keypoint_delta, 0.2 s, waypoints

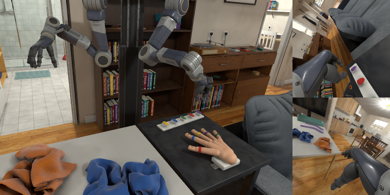R -443 277 923, 21 92 -32, -25 -27 -93, 96, tips 15 -12 123, 21 106 124, 4 106 125, -13 107 122, -28 104 102. L 289 403 919, -8 98 20, -86 3 -50, 8, tips 15 -30 124, 15 -63 125, 6 -44 73, -10 -40 66, -21 -39 60. Base. Camera 510, 2 41 91, 100 -6 0

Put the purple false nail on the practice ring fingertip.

R500500500500500500500500500 L508515503498499506497499508t500500500i500500500m500500500l500500500 B500500500
